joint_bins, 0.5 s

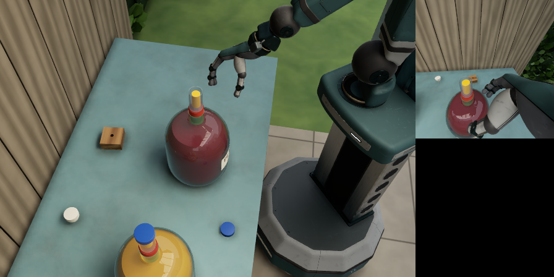R joints 28 -12 144 10 54, 420 -153 352, 42 33 -85, 34 -92 -18, 70, tips 15 5 124, 23 89 125, 6 90 125. Torso joints 629. Base. Camera 822 515 1202, -27 -51 -81, -89 46 0

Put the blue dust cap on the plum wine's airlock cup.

97 151 128 139 96 169 128 130 128 128 128 128 128 126 128 128 128 128 128
